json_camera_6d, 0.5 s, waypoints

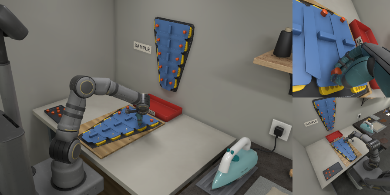R -36 139 1461, -4 89 45, -2 -45 89, 10, tips 13 27 104, 18 51 105, 4 48 105. Base. Camera 809, 4 -90 -44
{"arm": {"position": [-0.036, 0.139, 1.461], "rotation": [-0.999, -0.027, -0.035, -0.019, -0.446, 0.895], "gripper": 0.010, "thumb": [0.013, 0.027, 0.104], "index": [0.018, 0.051, 0.105], "middle": [0.004, 0.048, 0.105]}, "base": [0.000, 0.000, 0.000]}

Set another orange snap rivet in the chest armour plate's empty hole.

{"arm": {"position": [-0.036, 0.133, 1.455], "rotation": [-0.999, -0.028, -0.035, -0.019, -0.446, 0.895], "gripper": 0.017, "thumb": [0.013, 0.023, 0.105], "index": [0.018, 0.055, 0.105], "middle": [0.004, 0.051, 0.105]}, "base": [0.000, 0.000, 0.000]}
